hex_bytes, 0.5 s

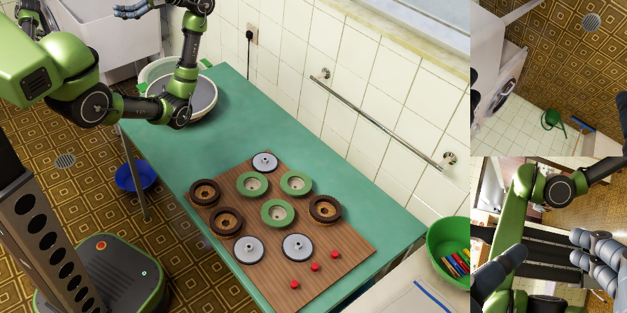R -325 533 1068, -97 15 -20, 6 91 40, 40, tips 0 -29 145, 12 28 147, -12 28 147. L -904 1029 1635, -11 88 47, -55 33 -76, 126, tips 0 75 145, 12 -74 147, -12 -74 147. Base. Camera 1981, 0 73 68, 100 0 0

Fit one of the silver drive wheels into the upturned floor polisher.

A4C89C669AC1BBA90AAE6800800800800800800800800800800800800800800800000800800800800800800800800800800800800
